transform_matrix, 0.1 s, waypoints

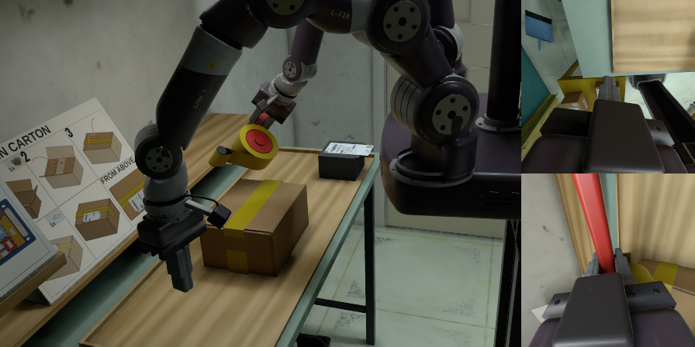R 499 -291 228, 61 -23 -76, -78 -1 -63, 26. L 431 381 223, -1 0 -100, -36 -93 1, 0. Base. Camera 69 1061 740, 28 -87 -41, -96 -26 -9
right matrix: -0.138 -0.779 0.612 0.499 -0.974 -0.005 -0.227 -0.291 0.180 -0.628 -0.758 0.228; gripper: 0.026
left matrix: 0.933 -0.359 -0.007 0.431 -0.359 -0.933 -0.005 0.381 -0.005 0.007 -1.000 0.223; gripper: 0.000
base: 0.000 0.000 0.000

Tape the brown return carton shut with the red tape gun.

right matrix: -0.233 -0.793 0.563 0.497 -0.968 0.130 -0.217 -0.304 0.099 -0.595 -0.797 0.217; gripper: 0.016
left matrix: 0.933 -0.359 -0.007 0.432 -0.359 -0.933 -0.006 0.382 -0.005 0.008 -1.000 0.223
